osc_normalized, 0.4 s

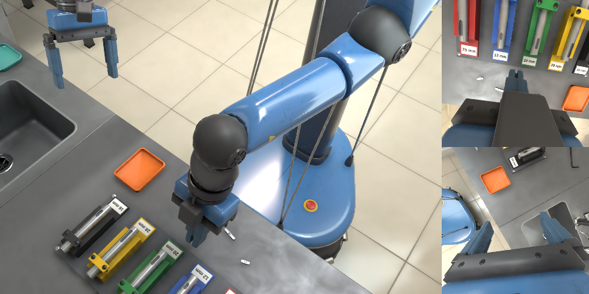R 513 -241 160, 35 29 -89, 92 -31 26, 94. L 599 102 61, 26 -1 -97, 0 -100 1, 4. Camera 808 311 738, -46 -35 -82, -62 78 1

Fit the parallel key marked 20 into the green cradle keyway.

[0.000, 0.000, 0.000, 0.000, 0.000, 0.000, -1.00, 0.349, -0.157, 0.116, -0.003, -0.305, 0.000, 1.00]
